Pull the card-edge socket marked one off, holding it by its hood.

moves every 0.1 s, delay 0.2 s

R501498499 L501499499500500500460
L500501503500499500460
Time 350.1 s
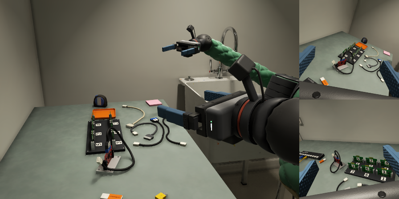C519 R525546553425509435434497575110e676599605 L518542373441511580580495560110e639530240

L498505508499498499460
R502499500 L493511518498495498460
L489516529497492496480
L485522537496490495500
L483525541496488495500
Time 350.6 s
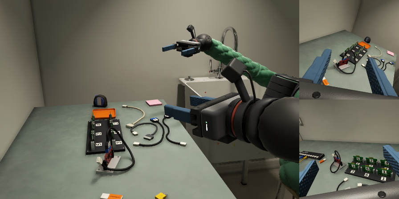C519 R525546553425510435434497575110e676599605 L515546378437514577577494564058e634525242

L483527543496487494500
L483527543495487494500
L484527543495488494500
L484527542496488494500
L483527543496487494500
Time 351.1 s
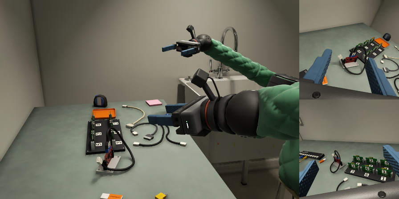C519 R525546553425510435434497575110e676599605 L505560401425527560561493579058e608499264

L484526542495487495500
L484526543495488495500
L484526543495488494500
L484526542496488494500
L485526542496488494500
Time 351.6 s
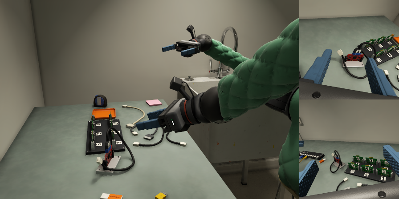C519 R525546553425510435434497575110e676599605 L495576424417539540541494591058e581482302

L484527540496488495500
L482528540496488495500
L481527533496491496500
L479527525497493497500
L482523515499496498500
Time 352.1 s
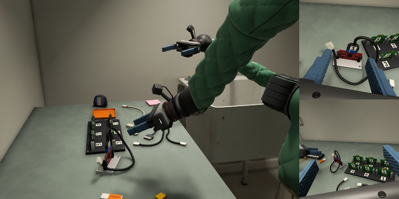C519 R525546553425510435434497575110e676599605 L485591447416550518520498598058e564479343

L487515507
L492508502
L498502500500500500500
L501499500
hold
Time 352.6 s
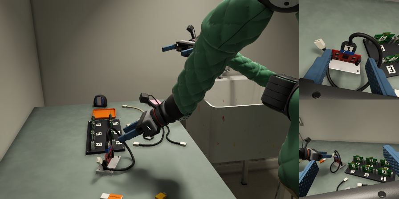C519 R525546553425510435434497575110e677599605 L477601453416553513515500599058e555486357

hold
hold
hold
L502497497
hold
hold
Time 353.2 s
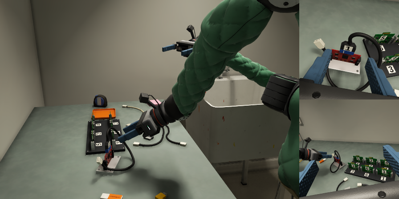C519 R525546553425510435434497575110e677599605 L477601453416553513515500599058e555486358

hold
L496502501
L489506502e492508511
L481512503
L476516504
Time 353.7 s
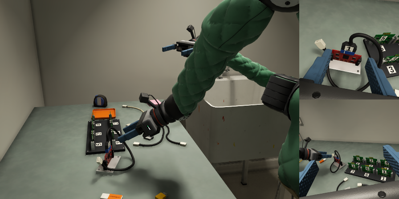C519 R525546553425510435434497575110e676599605 L477601452416553513515500599058e555486357

L477515504
L481511503e483525501
L486508502e483526494
L488507500e484524493
L494502500e490514498
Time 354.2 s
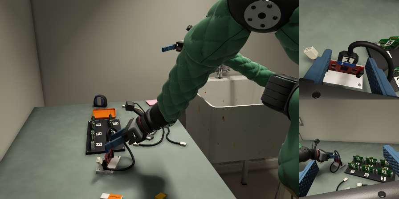C519 R525546553425510435434497575110e676599605 L465609455416553513515500599058e548495360

hold
hold
L502498500500501500460
L501499499500501500460
L501499499500500500460
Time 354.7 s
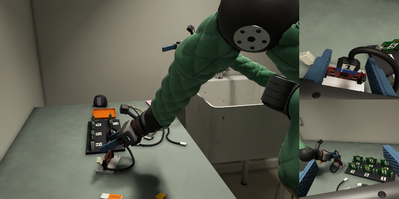C519 R525546553425510435434497575110e677599605 L462611455416553513515500599058e544501357

L501499499500500500465
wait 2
L501496499
R501498499 L501494499
L501491499
L501488499
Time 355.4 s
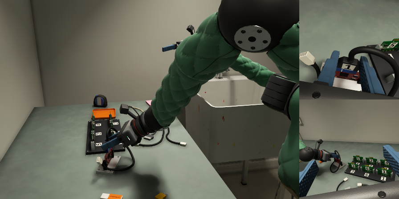C519 R525546553425510435434497575110e677599605 L462611455416553513516500599034e544501357

L501484499
L501483499
L502487499
L501490500
L501493500
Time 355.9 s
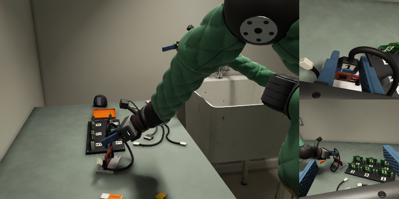C519 R525546553425509435434497575110e677599605 L462606455416553513516500599034e546497356

hold
hold
L501498499
hold
hold
